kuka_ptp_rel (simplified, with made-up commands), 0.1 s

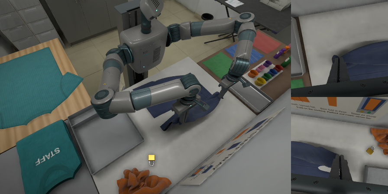R joints 112 33 -89 100 -79 95 -111, 618 -146 1011, 19 0 -98, -1 -100 0, 3. L joints 117 42 -112 105 -77 79 -121, 611 230 909, 10 0 -99, -1 -100 0, 3. Torso joints 543. Base. Camera 744 -474 1715, -43 30 -85, 56 83 1

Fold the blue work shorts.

R: PTP_REL {A1 0.47, A2 0.26, A3 0.06, A4 1.12, A5 -1.41, A6 -0.47, A7 1.11}
R: GRIP(0.7)
L: PTP_REL {A1 0.31, A2 0.43, A3 -0.28, A4 2.01, A5 -2.92, A6 -1.18, A7 2.33}
L: GRIP(1.8)
